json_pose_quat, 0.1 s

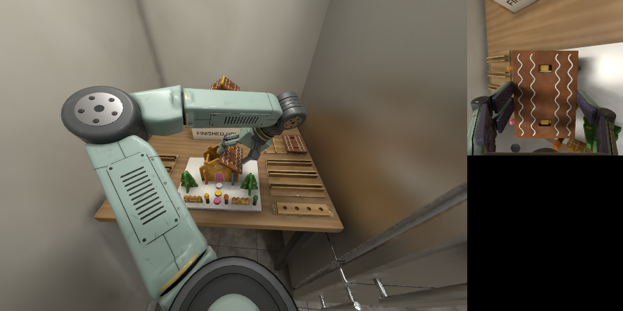R 648 2 126, 23 55 -80, -4 -82 -58, 91. Base. Head 0 43. Camera 239 0 503, 73 0 -68, 0 -100 0
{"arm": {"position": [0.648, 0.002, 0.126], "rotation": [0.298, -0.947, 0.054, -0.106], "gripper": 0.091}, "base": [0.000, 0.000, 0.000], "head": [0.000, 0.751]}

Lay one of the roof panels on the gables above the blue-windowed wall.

{"arm": {"position": [0.648, 0.003, 0.126], "gripper": 0.089}}
